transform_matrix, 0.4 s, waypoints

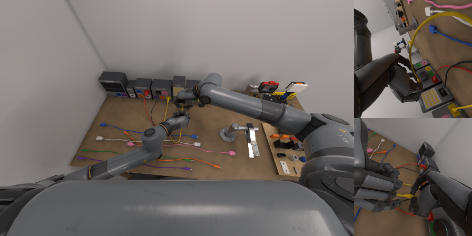R 510 -30 922, -5 7 -100, 46 89 4, 0, tips 16 35 107, 25 54 109, 6 45 64, -14 43 56. L 461 -21 940, 95 -7 -31, 7 100 -2, 14, tips 25 -24 124, 26 -74 125, 6 -35 76, -12 -33 68. Base. Head 0 58. Camera 119 -1 1441, 53 0 -85, 0 -100 0
right matrix: -0.886 0.461 -0.052 0.510 0.457 0.887 0.072 -0.030 0.079 0.040 -0.996 0.922; gripper: 0.000; thumb: 0.016 0.035 0.107; index: 0.025 0.054 0.109; middle: 0.006 0.045 0.064; ring: -0.014 0.043 0.056
left matrix: -0.312 0.066 0.948 0.461 0.005 0.998 -0.068 -0.021 -0.950 -0.016 -0.311 0.940; gripper: 0.014; thumb: 0.025 -0.024 0.124; index: 0.026 -0.074 0.125; middle: 0.006 -0.035 0.076; ring: -0.012 -0.033 0.068
base: 0.000 0.000 0.000
head: -0.001 1.014

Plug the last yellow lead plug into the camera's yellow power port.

right matrix: -0.886 0.461 -0.051 0.517 0.457 0.887 0.069 -0.125 0.077 0.037 -0.996 0.909; thumb: 0.019 0.045 0.103; index: 0.024 0.042 0.101; ring: -0.013 0.043 0.056
left matrix: -0.316 0.070 0.946 0.467 0.005 0.997 -0.072 -0.116 -0.949 -0.018 -0.316 0.926; ring: -0.013 -0.033 0.067
